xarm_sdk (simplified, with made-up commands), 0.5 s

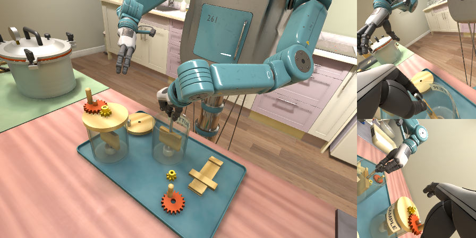R 443 -168 257, 31 5 -95, 71 65 27, 96, tips 16 -36 106, 21 130 107, 4 130 108. L 447 42 183, -25 1 -97, 15 99 -3, 0, tips 15 -37 124, 16 -57 125, 7 -45 63. Base. Camera 845 303 532, -69 -41 -60, -58 81 11
right.set_servo_cartesian([443.3, -168.4, 257.3, 164.1, 9.5, 130.0])
right.set_gripper_position(850)
right.move_thumb(15.7, -36.1, 106.4)
right.move_index(21.2, 129.8, 106.9)
right.move_middle(3.9, 130.5, 108.2)
left.set_servo_cartesian([447.4, 41.9, 183.0, -178.3, -14.6, 171.0])
left.set_gripper_position(0)
left.move_thumb(15.2, -37.4, 124.3)
left.move_index(15.9, -57.2, 125.2)
left.move_middle(6.7, -45.1, 62.8)
base.move(0.0, 0.0, 0.0)

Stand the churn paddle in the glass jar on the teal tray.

right.set_servo_cartesian([441.7, -167.6, 251.8, 164.5, 9.5, 132.0])
right.move_thumb(15.6, -36.0, 106.4)
right.move_index(21.2, 129.3, 107.3)
right.move_middle(4.0, 129.8, 108.9)
left.set_servo_cartesian([447.3, 42.0, 176.9, -178.3, -14.5, 171.0])
left.move_thumb(16.3, -45.4, 121.4)
left.move_index(17.1, -49.3, 122.3)
left.move_middle(6.7, -45.1, 62.6)
